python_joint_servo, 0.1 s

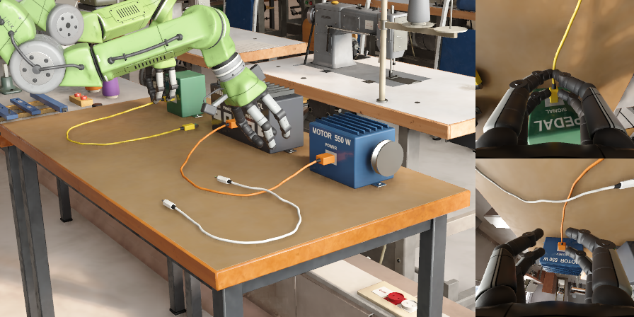R joints 13 -33 53 85 153 91 43, 497 -293 124, 47 -11 -88, -8 98 -16, 34, tips 18 -25 146, 18 25 146, -18 26 147, -18 -25 147. L joints 21 0 37 61 132 116 38, 486 394 60, -1 16 -99, -15 97 16, 0, tips 19 2 147, 18 -8 148, -18 -13 146, -18 13 146. Torso joints 799. Base. Camera -134 -1639 573, 36 88 -31, 92 -39 -3
right.servo_j([0.228, -0.575, 0.929, 1.483, 2.674, 1.588, 0.757])
right.gripper.move(0.034)
right.move_thumb(0.018, -0.025, 0.146)
right.move_index(0.018, 0.025, 0.146)
right.move_middle(-0.018, 0.026, 0.147)
right.move_ring(-0.018, -0.025, 0.147)
left.servo_j([0.365, -0.004, 0.648, 1.059, 2.306, 2.032, 0.665])
left.gripper.move(0.000)
left.move_thumb(0.019, 0.002, 0.147)
left.move_index(0.018, -0.008, 0.148)
left.move_middle(-0.018, -0.013, 0.146)
left.move_ring(-0.018, 0.013, 0.146)
torso.move(0.799)
base.move(0.000, 0.000, 0.000)

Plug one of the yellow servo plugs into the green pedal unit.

right.gripper.move(0.033)
left.servo_j([0.366, 0.004, 0.643, 1.053, 2.308, 2.029, 0.666])
left.gripper.move(0.006)
left.move_thumb(0.019, 0.015, 0.146)
left.move_index(0.018, -0.015, 0.146)
left.move_middle(-0.018, -0.016, 0.146)
left.move_ring(-0.018, 0.017, 0.146)
